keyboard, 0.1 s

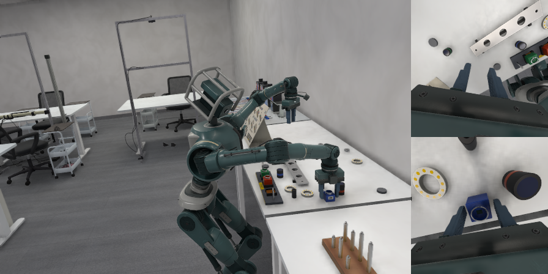R 475 724 1161, 1 100 0, 100 -1 1, 56. L 422 485 1572, -1 100 1, -73 0 -68, 35. Base. Camera 747, -3 32 95, 99 11 0

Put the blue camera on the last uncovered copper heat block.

R> k1 x40
